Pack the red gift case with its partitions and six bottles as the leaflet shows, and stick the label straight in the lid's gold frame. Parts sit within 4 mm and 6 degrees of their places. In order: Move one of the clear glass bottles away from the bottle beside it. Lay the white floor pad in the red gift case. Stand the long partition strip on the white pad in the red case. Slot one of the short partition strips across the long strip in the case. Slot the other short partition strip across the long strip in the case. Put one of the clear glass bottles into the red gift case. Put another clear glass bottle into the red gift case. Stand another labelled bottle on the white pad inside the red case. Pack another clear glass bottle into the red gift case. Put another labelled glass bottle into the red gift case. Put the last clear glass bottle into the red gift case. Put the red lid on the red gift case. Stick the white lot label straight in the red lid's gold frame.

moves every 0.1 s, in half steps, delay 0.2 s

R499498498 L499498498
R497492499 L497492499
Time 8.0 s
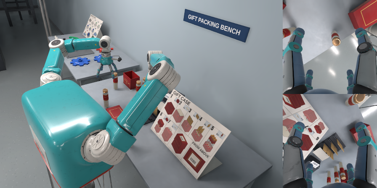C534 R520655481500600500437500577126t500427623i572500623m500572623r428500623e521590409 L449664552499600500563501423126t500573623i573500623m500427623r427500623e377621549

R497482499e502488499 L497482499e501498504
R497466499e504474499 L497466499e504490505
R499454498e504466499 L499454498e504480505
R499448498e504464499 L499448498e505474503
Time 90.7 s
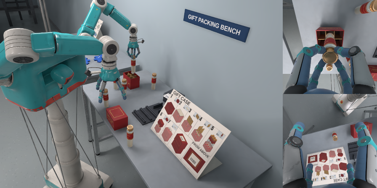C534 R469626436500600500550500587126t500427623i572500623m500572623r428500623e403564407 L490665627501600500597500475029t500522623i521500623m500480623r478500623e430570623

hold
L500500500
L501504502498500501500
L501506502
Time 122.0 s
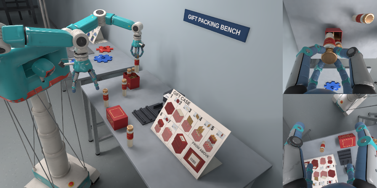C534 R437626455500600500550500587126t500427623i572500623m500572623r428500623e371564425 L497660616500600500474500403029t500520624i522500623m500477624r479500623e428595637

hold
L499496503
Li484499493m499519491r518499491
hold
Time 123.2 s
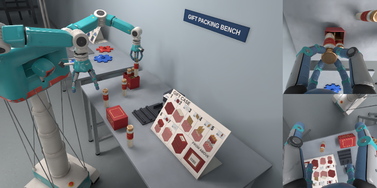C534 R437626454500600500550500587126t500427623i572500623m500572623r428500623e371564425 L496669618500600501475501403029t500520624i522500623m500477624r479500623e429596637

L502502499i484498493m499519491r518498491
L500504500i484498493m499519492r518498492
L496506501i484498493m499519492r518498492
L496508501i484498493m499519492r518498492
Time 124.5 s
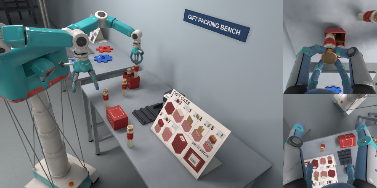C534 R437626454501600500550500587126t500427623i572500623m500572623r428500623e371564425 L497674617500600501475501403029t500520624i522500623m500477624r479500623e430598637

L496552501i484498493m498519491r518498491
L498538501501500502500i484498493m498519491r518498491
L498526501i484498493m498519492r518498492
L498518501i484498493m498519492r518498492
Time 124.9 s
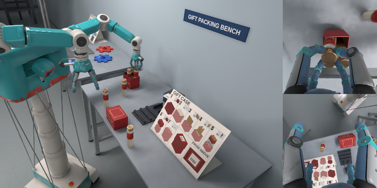C534 R437626454500600500550500587126t500427623i572500623m500572623r428500623e371564425 L496688618500600501475501403029t500520624i522500623m500477623r479500623e433604635

L498508501i484498493m498519492r518498492
Li485498493m498519491r518498491
Li485498493m498519491r518498491
Li485498493m498519491r518498491
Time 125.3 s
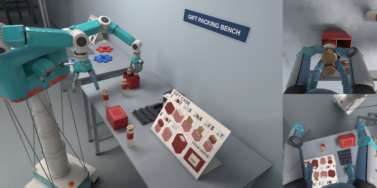C534 R437626454500600500550500587126t500427623i572500623m500572623r428500623e371564425 L496692618499600502475501403029t500520624i522500623m500477624r479500623e434606635

L498496501t500490496i488498495m499515494r514498494
Lt500497499i496499499m500505499r505499499
Lt500501500i501500500m500499500r499500500
Lt500502500i502500500m500498500r498500500
Lt500503499i503500499m500497499r497500499
Lt500504500i504500500m500496500r496500500
Lt500507499i506500500m500494499r494500499
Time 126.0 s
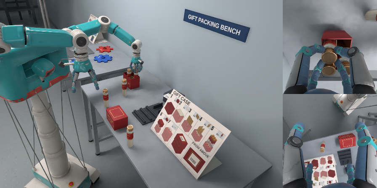C534 R437626454500600500550500587126t500427623i572500623m500572623r428500623e371564425 L496692618499600502475501403034t500522624i524500623m500474624r476500624e434606635

Li503500501m500497500r496500500
Lm500499500
Lt500501500m500501500
Lr499500500
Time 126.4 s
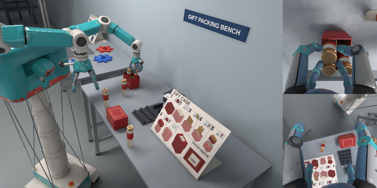C534 R437626454500600500550500587126t500427623i572500623m500572623r428500623e371564425 L496692618499600502475501403045t500529623i528500624m500471623r472500623e434606635

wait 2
L498482501r499500500
L498464501t500504500i505500500m500496500r494500500
L497450497r495500500
L493450492r497500500
L484464478
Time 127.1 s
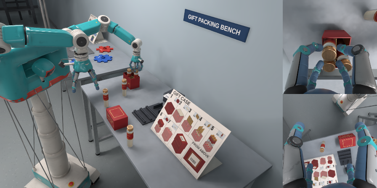C534 R437626454500600500550500587126t500427623i572500623m500572623r428500623e371564425 L496687617499600502474501403048t500531623i530500624m500469623r469500623e432603636

L476480464
L464494440499500498500
L451504419
L444510411498500501500
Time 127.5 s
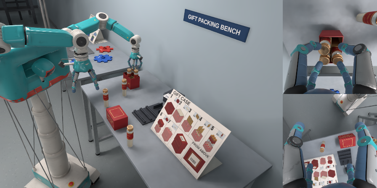C534 R437626454500600500550500587126t500427623i572500623m500572623r428500623e371564425 L492681611499600502475502403052t500533623i533500624m500467623r467500623e430599637

L444510411
L451510419497502499500
L457508432
L467506450
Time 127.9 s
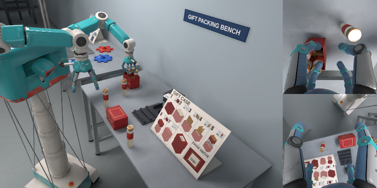C534 R437626454500600500550500587126t500427623i572500623m500572623r428500623e371564425 L480683592500600501474501403052t500533623i533500624m500467623r467500623e431600636

L476502466
L489500485
hold
L498498501
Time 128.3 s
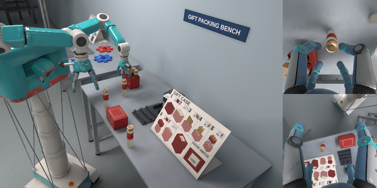C534 R437626454500600500550500587126t500427623i572500623m500572623r428500623e371564425 L474685582501600500474501404052t500533623i533500624m500467623r467500623e433601635

hold
L498500501
L500516500
L500534500
L500540500498500501500e512518492
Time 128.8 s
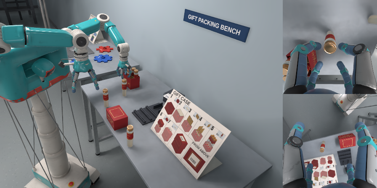C534 R437626454501600500550500587126t500427623i572500623m500572623r428500623e371564425 L474687582501600500474500404052t500533623i533500624m500467623r467500623e433602635

L502534499e513514489
L500518500
L498504501500500500500
hold
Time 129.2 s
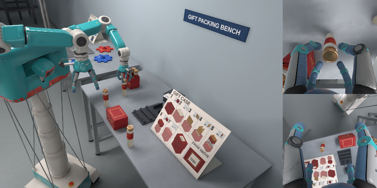C534 R437626454501600500550500587126t500427623i572500623m500572623r428500623e371564425 L474694582500600499474499404052t500533623i533500624m500467623r467500623e435605634

Lt500496500i495500500m500505500r504500500
Lt500495500i494500500m500506500r505500500
Li494500500m500506500r505500500
Lt500495500i494500500m500506500r505500500
Lt500495500i494500500m500506500r505500500
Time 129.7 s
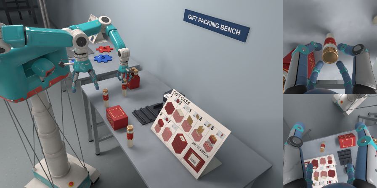C534 R437626454500600500550500587126t500427623i572500623m500572623r428500623e371564425 L474694582500600500474500404046t500530623i530500624m500470623r470500623e435605634

Lt500495500i494500500m500506500r505500500
Lt500495500i494500500m500506500r505500500
Lt500495500i494500499m500506499r505500500
Lt500499500i497500499m500502499r501500500
